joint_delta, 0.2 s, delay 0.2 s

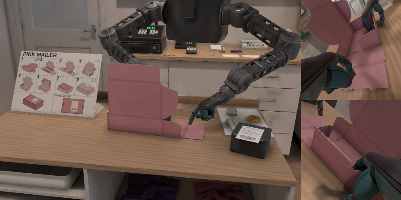R joints 63 30 -88 89 42 -49 45, 577 -33 18, -1 0 -100, 88 48 -1, 40, tips 15 20 124, 21 75 125, 4 74 125, -12 75 122. L joints 51 58 -69 88 93 -40 -33, 581 278 44, 4 -6 -100, -66 75 -7, 0, tips 33 -78 94, 29 -110 122, 6 -40 64, -10 -38 59. Torso joints 417. Base. Camera 1666 606 547, -83 -45 -34, -47 88 0

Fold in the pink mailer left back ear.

R496497494491508496495504t500500500i501505501m499503502r500501500 L552351533262555414356500t500500500i500500500m500500500r500500500 B500500500
